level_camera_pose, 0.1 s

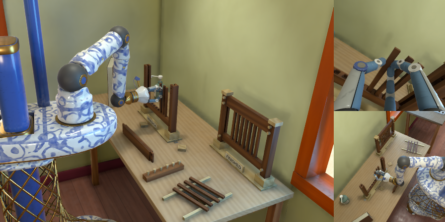R -8 721 1717, 82 2 57, 57 -5 -82, 10, tips 0 -17 147, 7 8 144, -7 8 144. Base. Camera 1635, 2 44 90, 100 -4 0
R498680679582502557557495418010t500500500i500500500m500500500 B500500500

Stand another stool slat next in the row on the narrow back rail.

R498680679582502557557495418011t500499500i502501500m498501500
